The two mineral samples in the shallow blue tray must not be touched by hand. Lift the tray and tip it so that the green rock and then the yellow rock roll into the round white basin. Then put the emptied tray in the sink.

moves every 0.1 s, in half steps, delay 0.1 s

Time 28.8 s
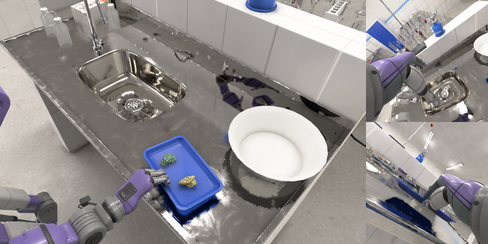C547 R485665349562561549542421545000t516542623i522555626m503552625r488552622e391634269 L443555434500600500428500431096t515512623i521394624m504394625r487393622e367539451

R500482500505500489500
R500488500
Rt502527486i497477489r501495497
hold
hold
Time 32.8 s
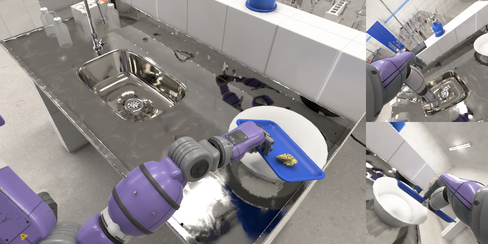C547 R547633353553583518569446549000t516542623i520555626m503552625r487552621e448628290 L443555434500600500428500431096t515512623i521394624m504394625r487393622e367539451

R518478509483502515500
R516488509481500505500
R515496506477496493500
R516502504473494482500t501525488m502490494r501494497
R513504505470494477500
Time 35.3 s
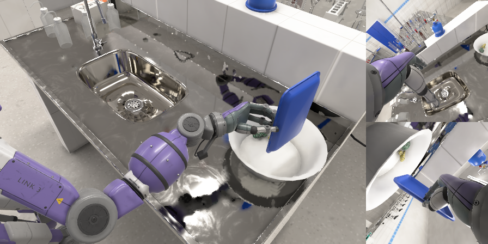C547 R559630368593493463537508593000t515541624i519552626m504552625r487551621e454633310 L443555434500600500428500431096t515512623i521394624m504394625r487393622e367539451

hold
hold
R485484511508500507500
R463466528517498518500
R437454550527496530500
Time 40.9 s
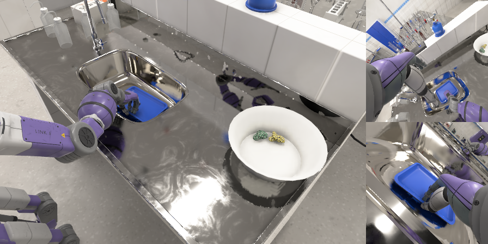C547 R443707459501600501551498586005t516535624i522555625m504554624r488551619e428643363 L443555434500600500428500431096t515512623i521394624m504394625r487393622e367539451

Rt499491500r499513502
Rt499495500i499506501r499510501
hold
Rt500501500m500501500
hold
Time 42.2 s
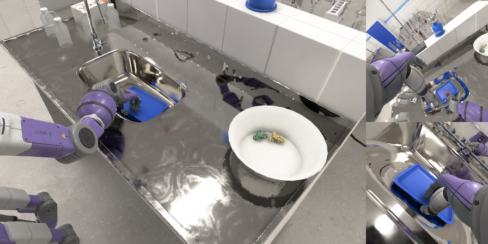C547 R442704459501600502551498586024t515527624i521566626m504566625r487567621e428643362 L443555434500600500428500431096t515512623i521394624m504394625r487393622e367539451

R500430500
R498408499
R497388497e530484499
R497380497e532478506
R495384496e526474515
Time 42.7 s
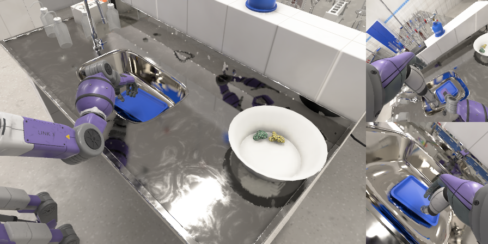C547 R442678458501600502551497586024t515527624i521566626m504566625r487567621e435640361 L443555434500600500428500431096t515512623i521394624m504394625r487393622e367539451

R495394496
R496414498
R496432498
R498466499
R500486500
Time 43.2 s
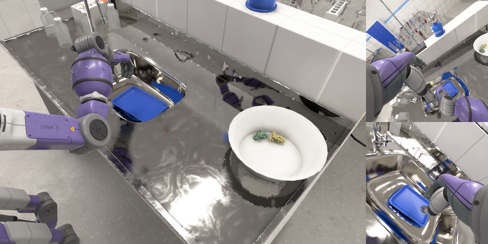C547 R441658457501600502551498586024t515527624i521566626m504566625r487567621e438635365 L443555434500600500428500431096t515512623i521394624m504394625r487393622e367539451

hold
hold
hold
hold
hold
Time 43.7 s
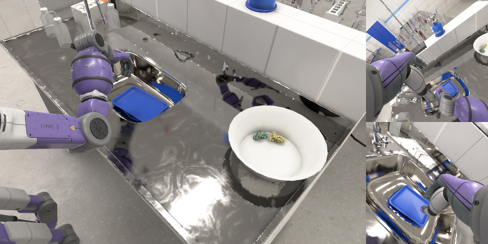C547 R441658457501600501551498586024t515527624i521566626m504566625r487567621e438635365 L443555434500600500428500431096t515512623i521394624m504394625r487393622e367539451

hold
hold
hold
hold
hold
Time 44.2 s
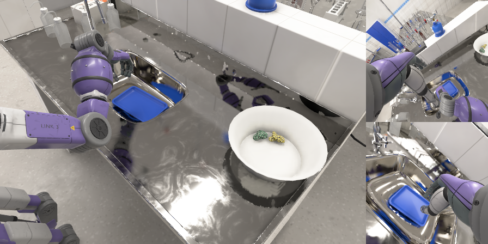C547 R441658457501600501551498586024t515527624i521566626m504566625r487567621e438635365 L443555434500600500428500431096t515512623i521394624m504394625r487393622e367539451

done
